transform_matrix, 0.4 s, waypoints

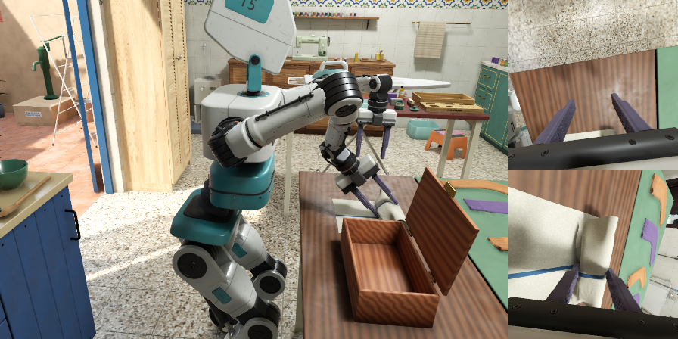R 498 -44 43, 69 3 -72, 72 5 69, 57. L 470 219 117, -1 0 -100, 100 6 -1, 77. Base. Camera 271 -1175 620, -15 91 -39, 99 17 1
right matrix: -0.059 0.721 0.690 0.498 0.998 0.054 0.029 -0.044 -0.016 0.691 -0.723 0.043; gripper: 0.057
left matrix: -0.064 0.998 -0.006 0.470 0.998 0.064 0.000 0.219 0.001 -0.006 -1.000 0.117; gripper: 0.077
base: 0.000 0.000 0.000

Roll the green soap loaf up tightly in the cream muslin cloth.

right matrix: -0.061 0.914 0.401 0.480 0.998 0.058 0.019 -0.043 -0.006 0.402 -0.916 0.053
left matrix: -0.064 0.998 -0.006 0.470 0.998 0.064 0.001 0.219 0.002 -0.006 -1.000 0.117
